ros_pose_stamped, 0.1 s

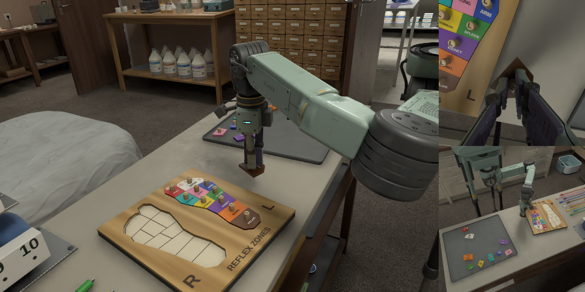R 582 143 88, 0 -1 -100, 17 -99 1, 10. Base. Camera 313 778 503, 43 -77 -47, -89 -46 -7
pose: {position: {x: 0.5821, y: 0.1433, z: 0.0884}, orientation: {x: 0.996, y: 0.085, z: 0.001, w: 0.005}}
gripper: {position: 0.0097}
base: {forward: 0.0000, left: 0.0000, turn_left: 0.000}

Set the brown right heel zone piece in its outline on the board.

pose: {position: {x: 0.5795, y: 0.2076, z: 0.0875}, orientation: {x: 0.999, y: -0.053, z: 0.000, w: -0.001}}
gripper: {position: 0.0000}
base: {forward: -0.0001, left: -0.0001, turn_left: 0.000}
